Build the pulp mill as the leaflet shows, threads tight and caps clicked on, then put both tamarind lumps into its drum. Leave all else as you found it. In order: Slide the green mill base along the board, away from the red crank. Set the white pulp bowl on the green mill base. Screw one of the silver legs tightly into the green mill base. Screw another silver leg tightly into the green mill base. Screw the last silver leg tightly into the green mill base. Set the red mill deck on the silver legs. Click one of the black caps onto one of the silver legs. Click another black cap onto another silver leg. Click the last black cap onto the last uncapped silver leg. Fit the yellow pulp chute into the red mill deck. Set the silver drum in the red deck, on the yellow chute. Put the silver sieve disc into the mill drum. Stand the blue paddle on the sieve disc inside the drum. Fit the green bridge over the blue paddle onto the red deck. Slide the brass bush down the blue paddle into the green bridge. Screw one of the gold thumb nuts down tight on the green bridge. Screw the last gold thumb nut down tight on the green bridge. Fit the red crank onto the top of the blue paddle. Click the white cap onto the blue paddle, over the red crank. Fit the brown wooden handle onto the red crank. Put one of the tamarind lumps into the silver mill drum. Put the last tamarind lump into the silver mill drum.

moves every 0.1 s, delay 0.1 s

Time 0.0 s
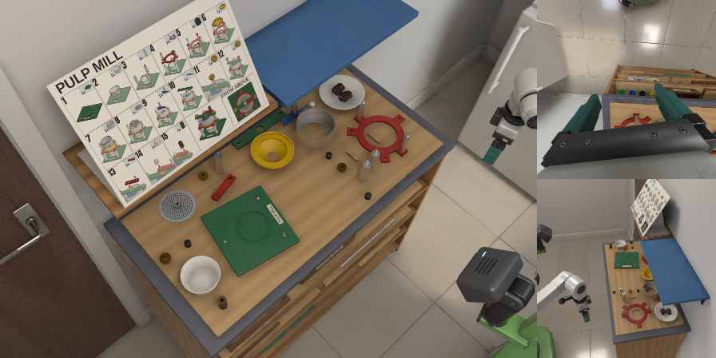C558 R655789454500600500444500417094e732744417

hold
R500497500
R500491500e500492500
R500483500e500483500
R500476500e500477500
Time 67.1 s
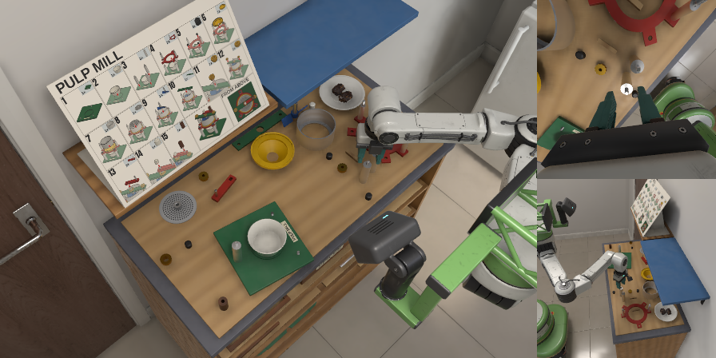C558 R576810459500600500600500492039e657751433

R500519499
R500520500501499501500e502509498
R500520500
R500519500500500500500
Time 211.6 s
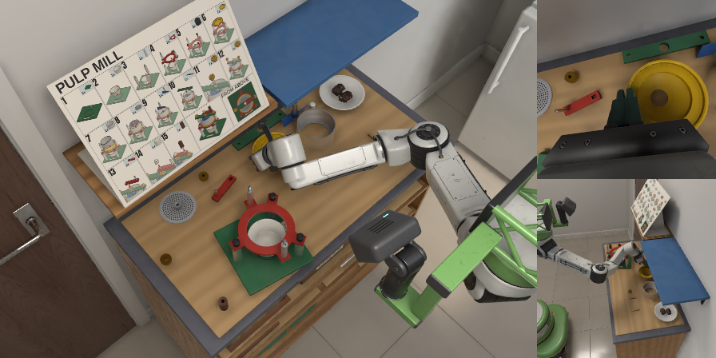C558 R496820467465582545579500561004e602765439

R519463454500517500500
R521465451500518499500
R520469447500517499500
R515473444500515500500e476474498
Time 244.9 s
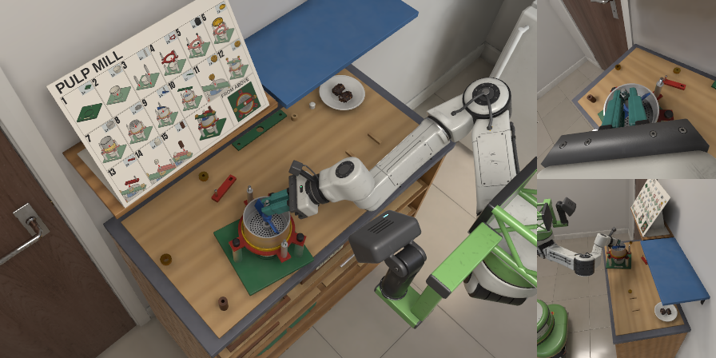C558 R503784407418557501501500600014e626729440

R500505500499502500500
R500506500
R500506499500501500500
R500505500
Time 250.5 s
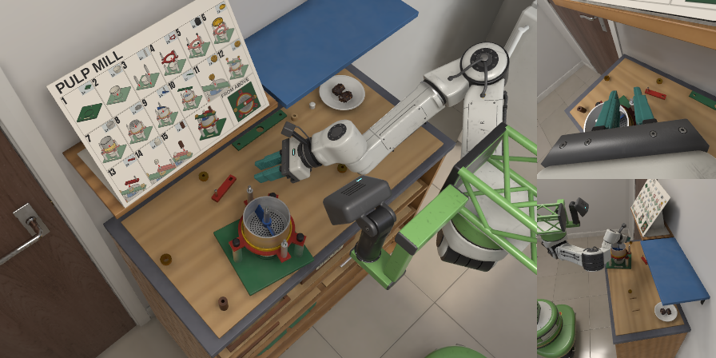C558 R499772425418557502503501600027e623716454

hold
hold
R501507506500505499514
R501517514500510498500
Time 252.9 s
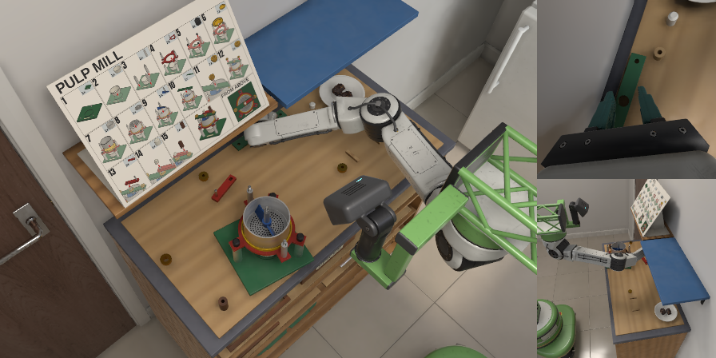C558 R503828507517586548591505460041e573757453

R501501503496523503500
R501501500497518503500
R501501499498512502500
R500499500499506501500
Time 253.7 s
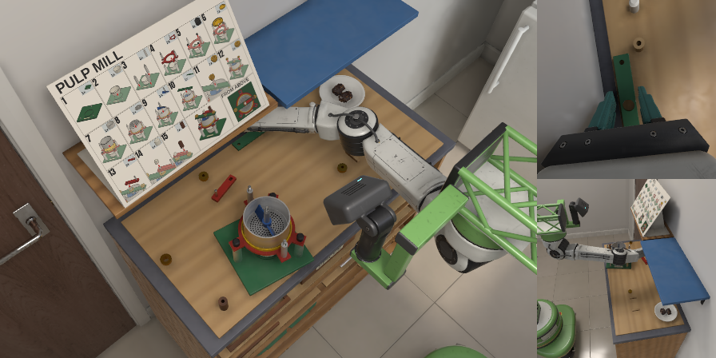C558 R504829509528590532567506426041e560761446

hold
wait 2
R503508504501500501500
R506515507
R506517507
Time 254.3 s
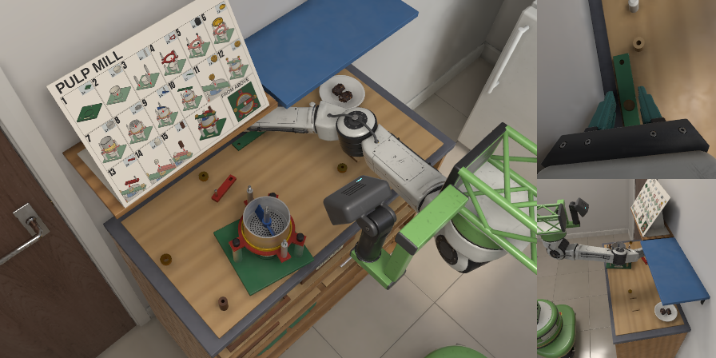C558 R504830509528590532566506425041e560762446

R504512504
R502506502
hold
hold
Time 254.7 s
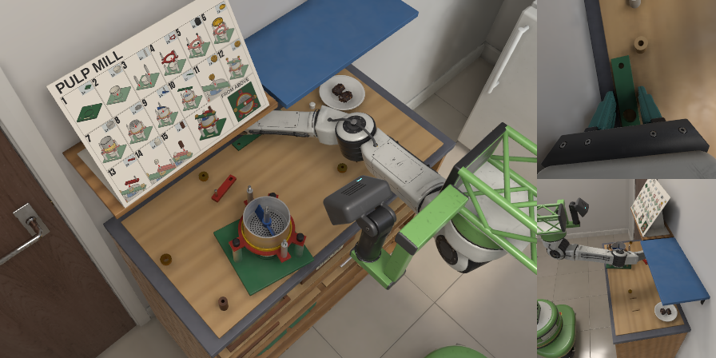C558 R506835511528590532566507425041e560765446

R500500500500500500460
hold
hold
hold
hold
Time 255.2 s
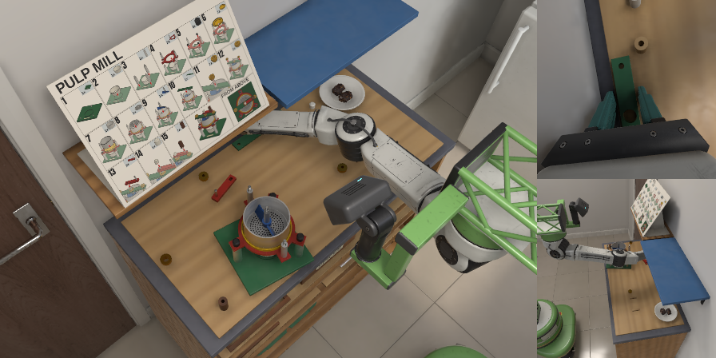C558 R506835511528590532566506425039e560765445

hold
hold
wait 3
R501497499500498500500e505494504
R501495497500497500500
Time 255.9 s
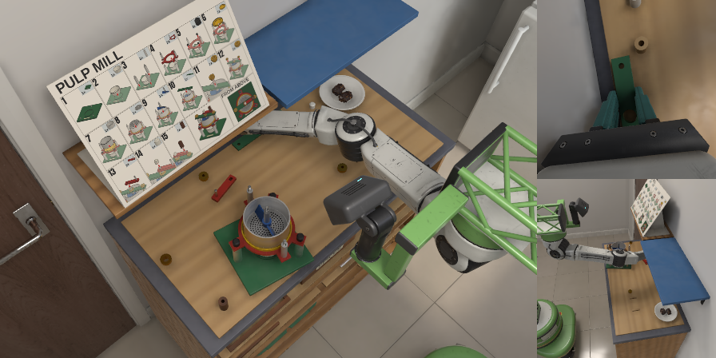C558 R506836511528590532566507425031e560765445

R504495492500495500500
R506496485500492500500
R510495477500489500500
R513494469499487500500
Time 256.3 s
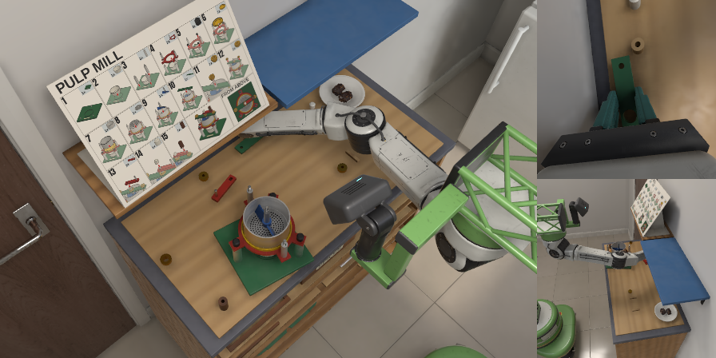C558 R507834508525590535572507431031e568762450

R517493461499484500500e547490518
R519490454500481500500e548489515
R521486448500478500500e547488512
R521483445499476500500e543486509
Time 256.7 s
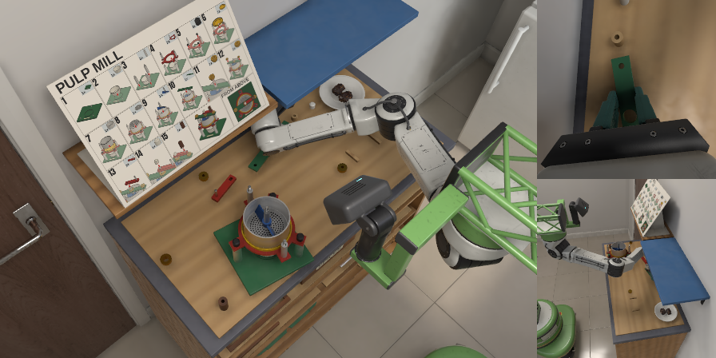C558 R514831492516590540586507449031e587759457

R520478444499474500500e538482507
R518474444499474499500e533478505
R514467446499473499500
R510461449499473499500
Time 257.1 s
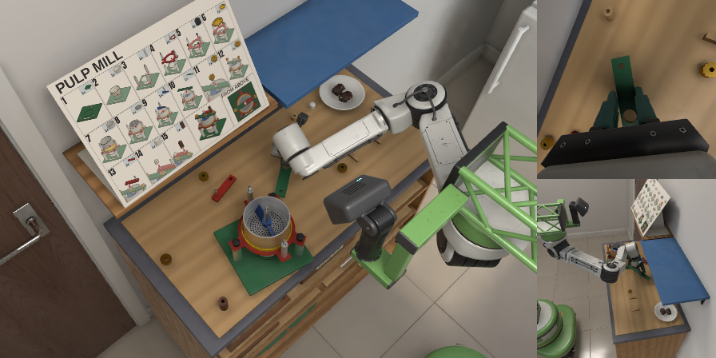C558 R522823469501590543598507483031e603752460

R503455453500473500500
R497451458500474500500
R488447463500477500500
R480445467500480500500
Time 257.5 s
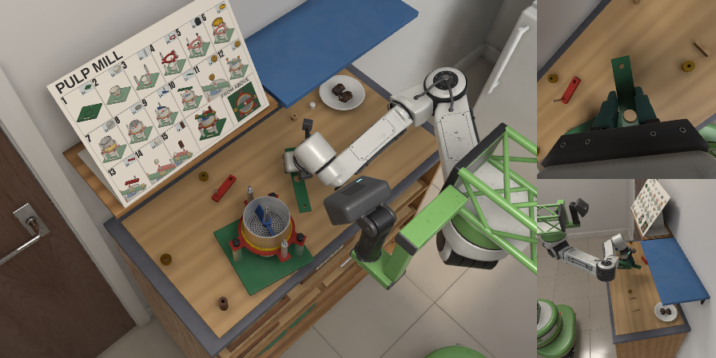C558 R524805449485590540597507521031e610740460

R472447468500484500500e477463495
R467452467499487500500
R465462462499491500500
R466474456500494500500
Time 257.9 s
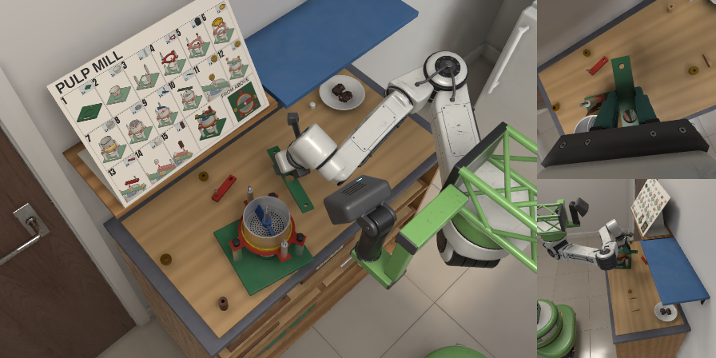C558 R515786437476590536590507542031e601725458

R473486457
R481496464500499500500e463491489
R490501475
R495503483
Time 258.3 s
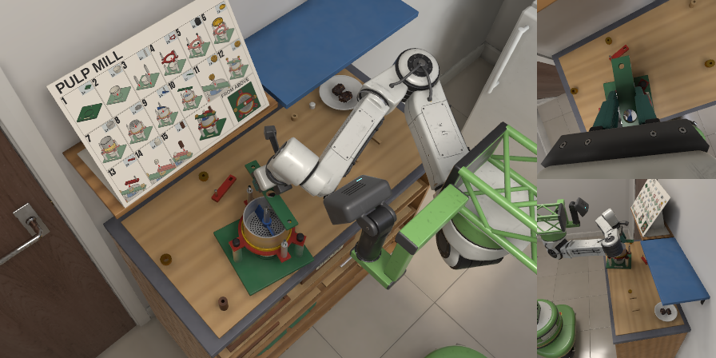C558 R502777419474590534587506549031e583720454

R498506491
R499508497
R500510500
R501511500
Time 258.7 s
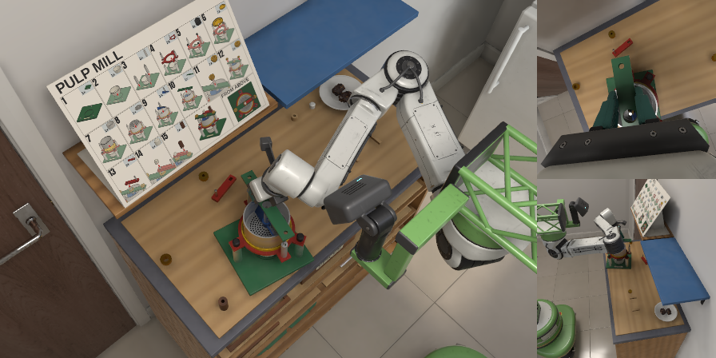C558 R500779414474590534587506549031e578721453

R501511499
R500511500
R500507500
hold
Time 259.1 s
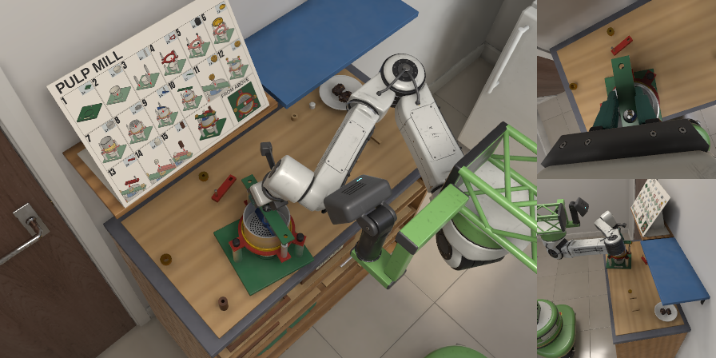C558 R500783414474590534587507549031e578724453

hold
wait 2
R500500500
R500503500
R499505500
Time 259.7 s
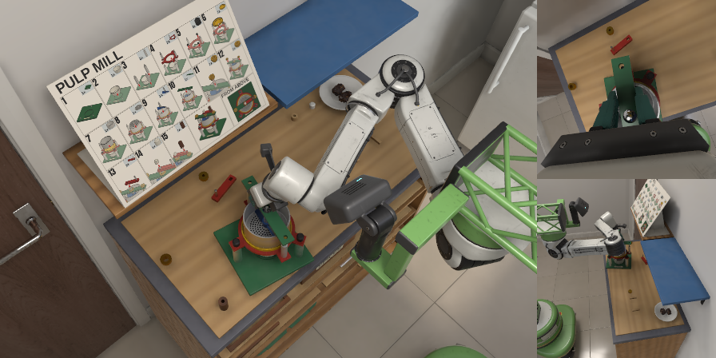C558 R500785414474590534587507549031e578724453

R499505499
R500505499499500499500
R500506499
R500506500
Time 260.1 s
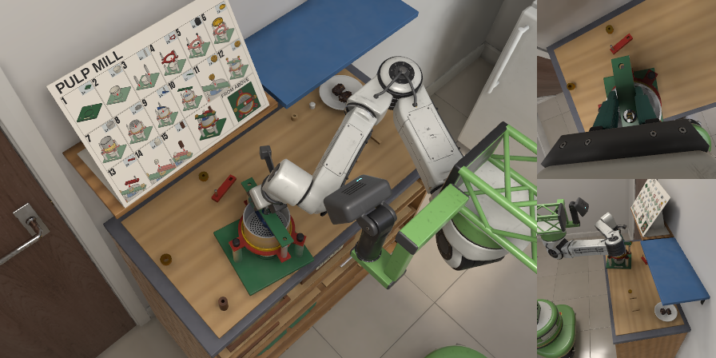C558 R500787414474591534587506549031e577726454

R500505500
R501504500
R501505500
R500506500
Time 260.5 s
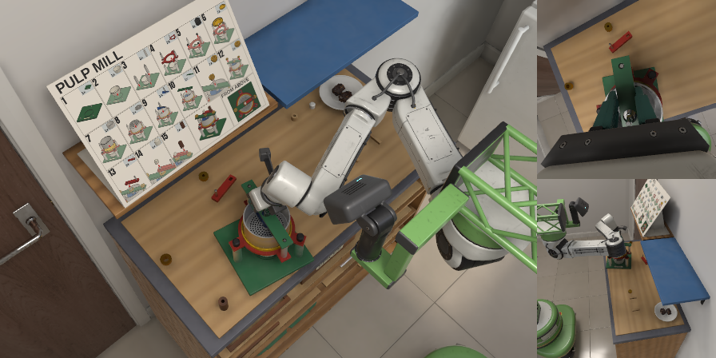C558 R500789414475591533587506549031e577727454

R500506500
R500505499
R500505499
R500504500
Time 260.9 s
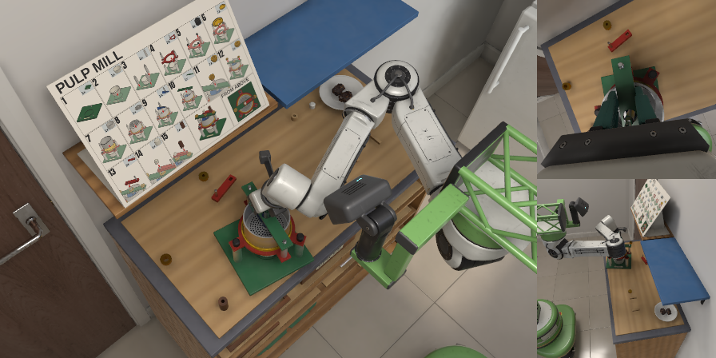C558 R500792414475591533587506549031e576729454

hold
hold
R500499500
hold
hold
hold
R500500500500500500513
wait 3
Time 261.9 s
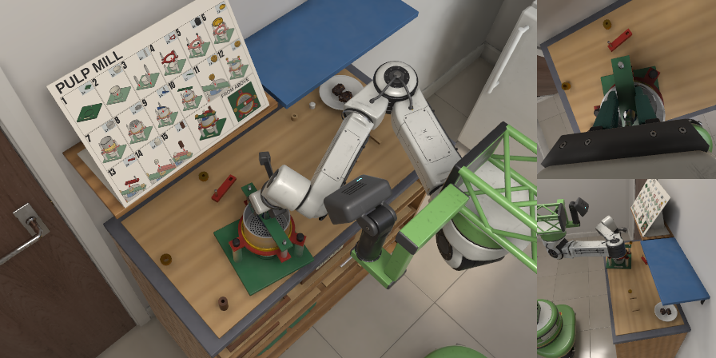C558 R500793414475591533587506549031e576730454

hold
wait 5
R501499499
R502497499
R502495498
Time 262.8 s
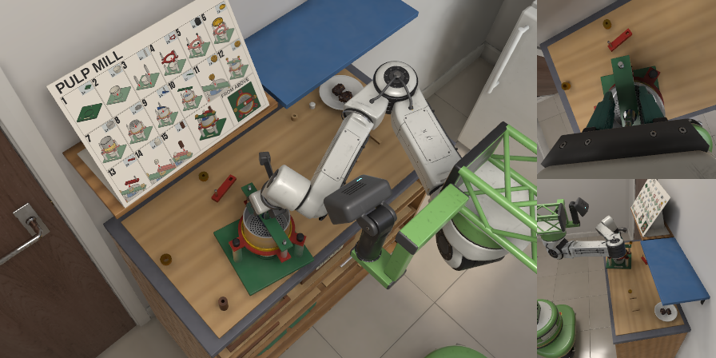C558 R500793414475591533587506549044e576730454

R501493498
R499491498500500500503
R494489500
R485489501
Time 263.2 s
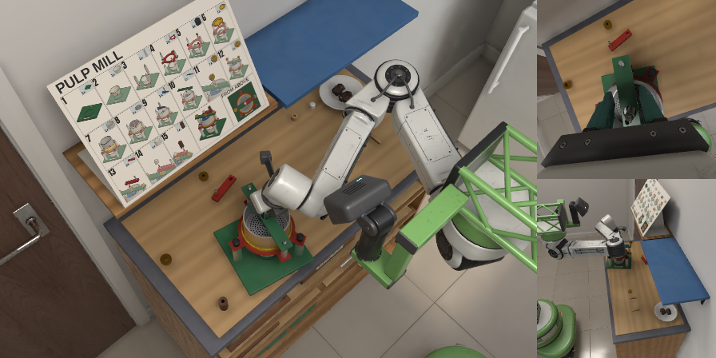C558 R500790413475591533587506549044e576728454

R473491501
R462496497500500500503
R454510490499501499500
R450524483498501498500e453517477
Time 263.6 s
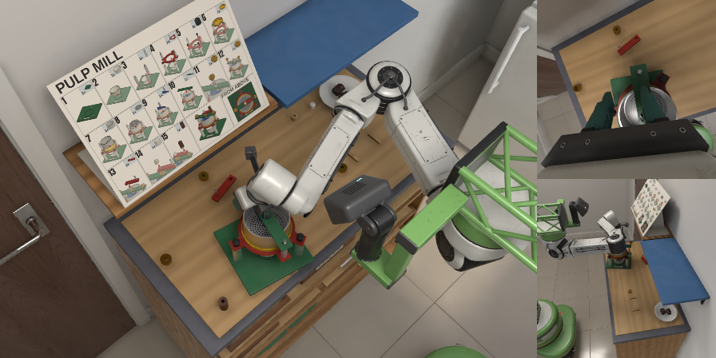C558 R490787413475591533587506549047e569727451

R450534480498501498500e452522473
R452539479498501498500e455526471
R454542478498501498500e459528469
R454542478498501498500e461529466
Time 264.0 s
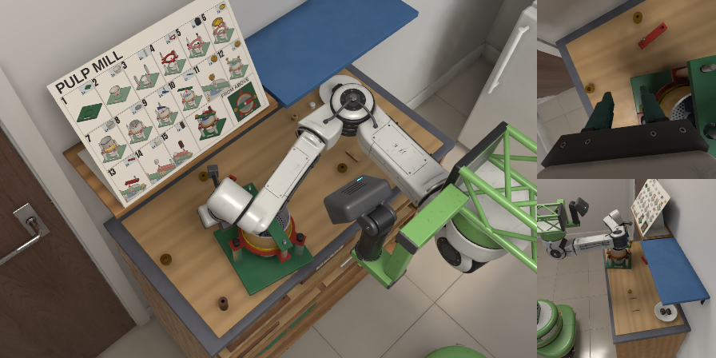C558 R469800406479593531588504547047e549736440

R453542479498501498500
R454541482497501498500
R457539484497501497500
R463532487497501497500
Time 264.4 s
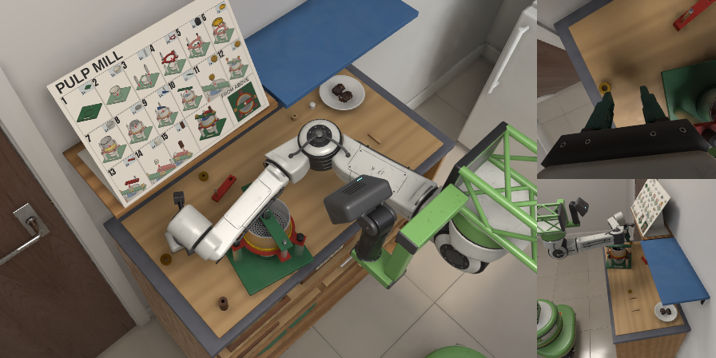C558 R449817398483595528589502546047e533748424

R473524490497501497500
R484515495497501498500
R493507498
Re499498498
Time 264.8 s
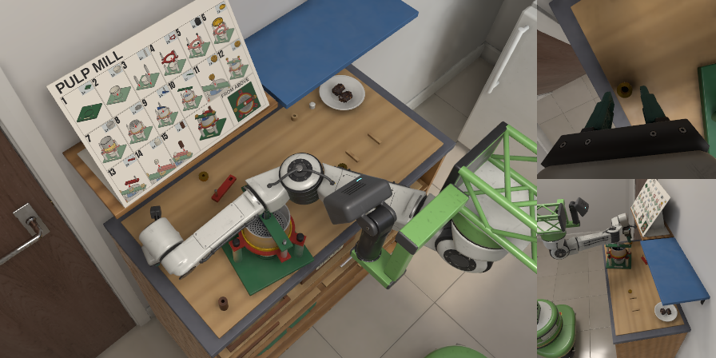C558 R438827394488596524590500544047e524756409

hold
hold
hold
hold
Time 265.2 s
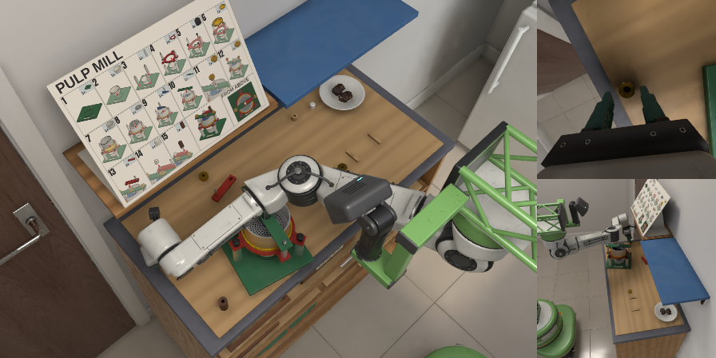C558 R437828394488597523590500544047e524755408

R498507503
R497514506
R498515505
R499510504
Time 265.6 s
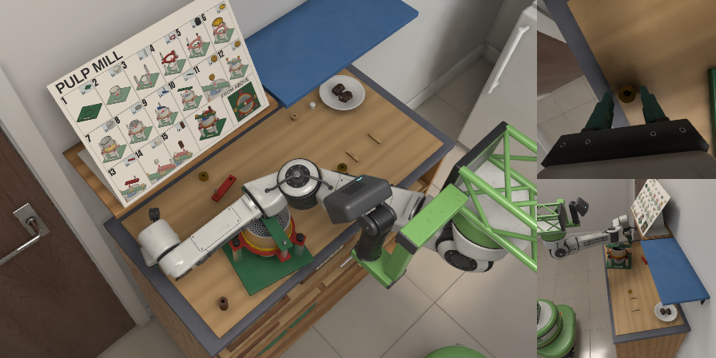C558 R436832395489597523590500544047e524757407

hold
R500502501
hold
R500500500500500499460
R500499499500500499460
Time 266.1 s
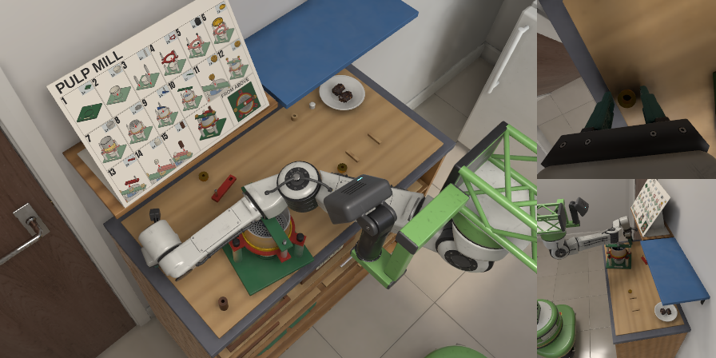C558 R436834396488597523590500544047e524759406

R500499499500500500460
hold
hold
R500500500500500500460
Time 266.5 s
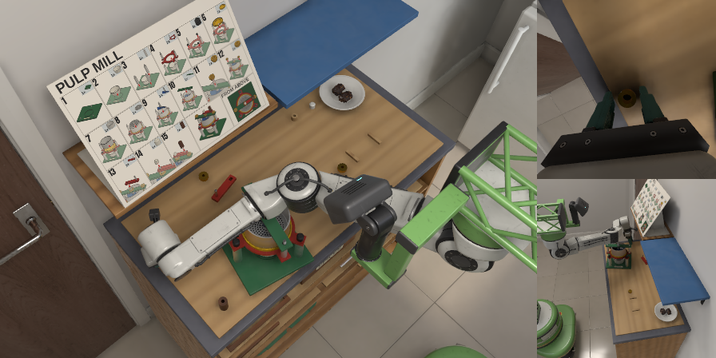C558 R436834396489597523590500544045e523759406

hold
hold
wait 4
R503495500
R506490501
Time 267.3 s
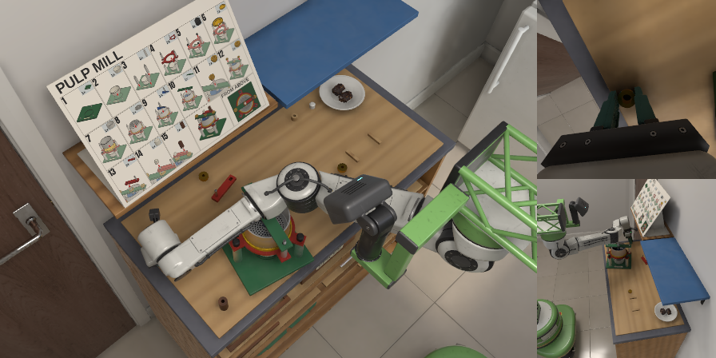C558 R436834396489597523590500544030e523759406

R514482503
R524475503e515482532
R535466505e522475541
R542460506e526471542
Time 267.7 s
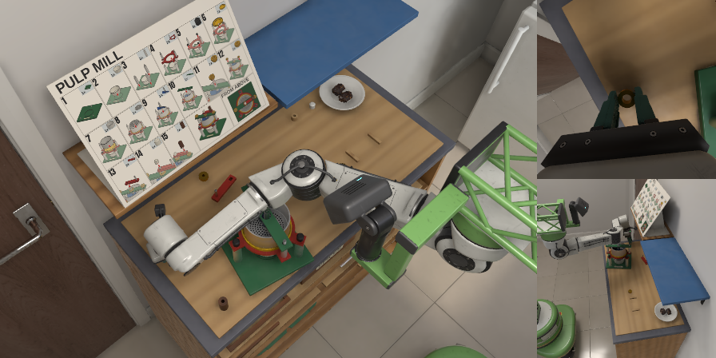C558 R442828397488597523590500544030e527755414

R546456507
R546454507
R545454507
R543452507e528468525
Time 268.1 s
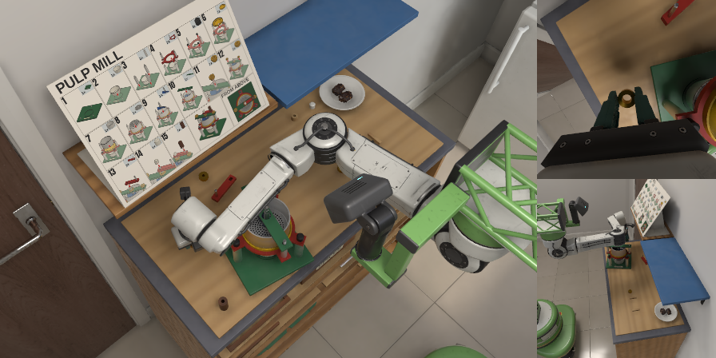C558 R460810399488596523590501544030e539743431

R541451508e530465522
R541451508
R545455510
R549461511
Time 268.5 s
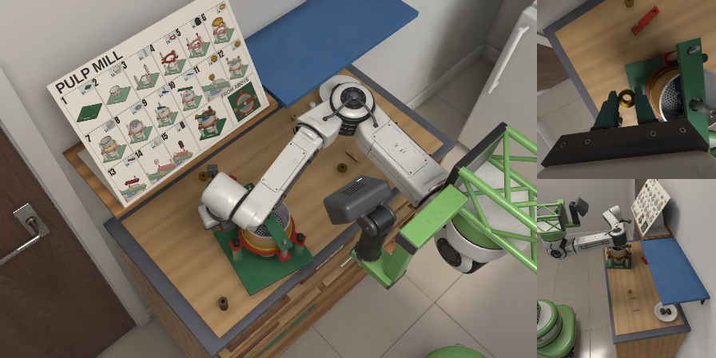C558 R477790402488597523590501544030e552730441

R549469511
R544475510e537482515
R534483507e529487511
R524489505e521491507
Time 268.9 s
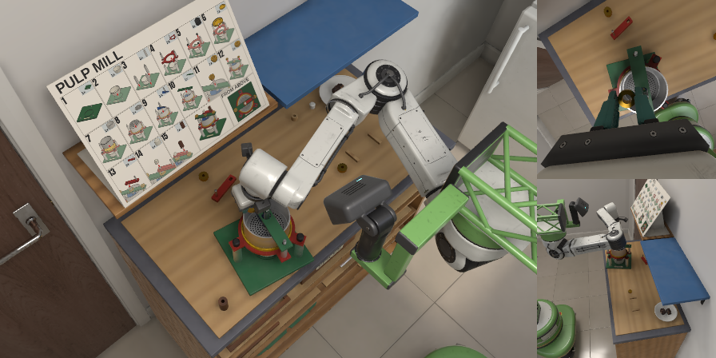C558 R495778406488597523590500544030e568722449

R514497503
R507502501
R502505500
R500505500
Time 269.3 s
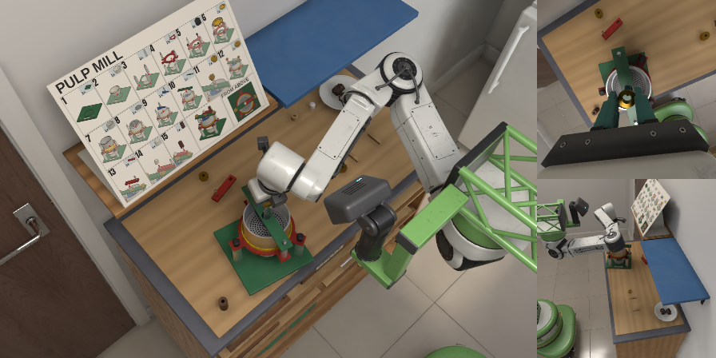C558 R504775408489597523590500544030e575720451

R500503500
hold
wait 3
R500501500
R500503499
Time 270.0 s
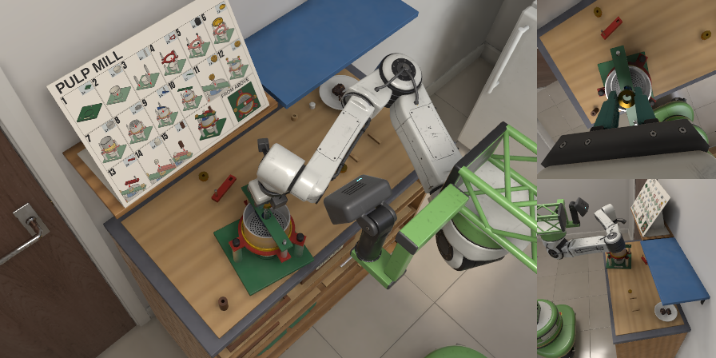C558 R504777408489597523590500544030e574721451

R500505499
R500505499
R500505500
R500505500
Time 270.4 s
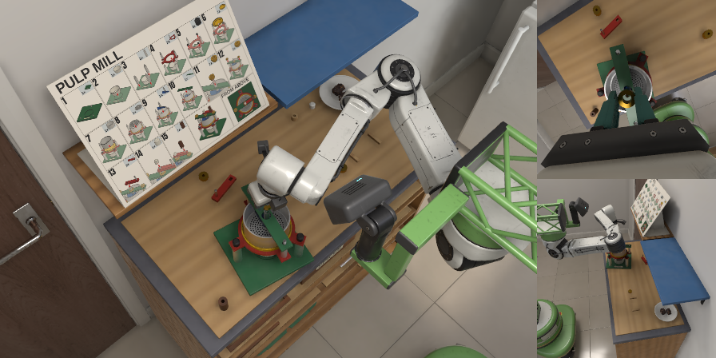C558 R504778407489597523590500544030e574722452

R501506500
R501506499
R500506499
R500505500
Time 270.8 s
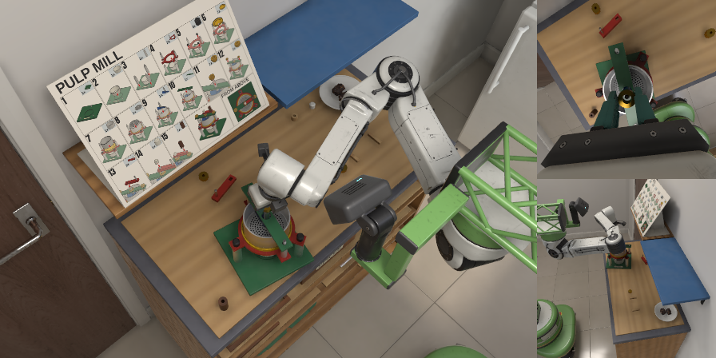C558 R504781407489597523590500544030e574724452

R500505500
R500505500
R500505500
R500505500
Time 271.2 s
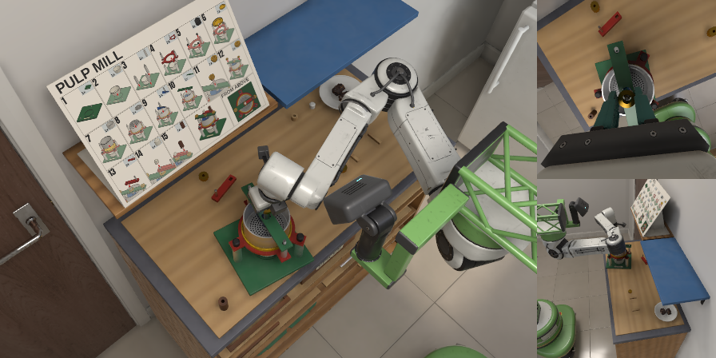C558 R504783407489597523590500544030e573726452

R500506500
R500506500
R500505500
R500505500
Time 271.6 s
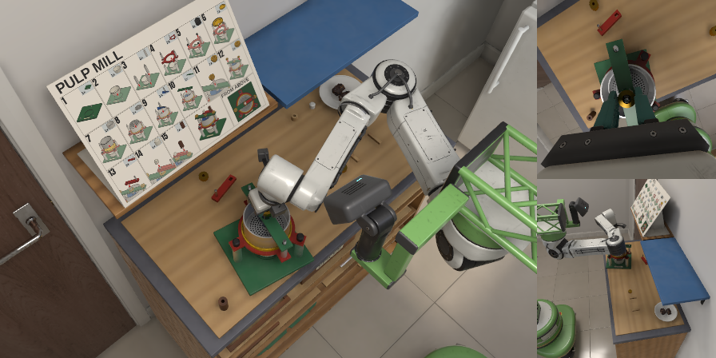C558 R504786407489597523590500544030e573727452

R500506500
R500506500
R500505500
R500505500
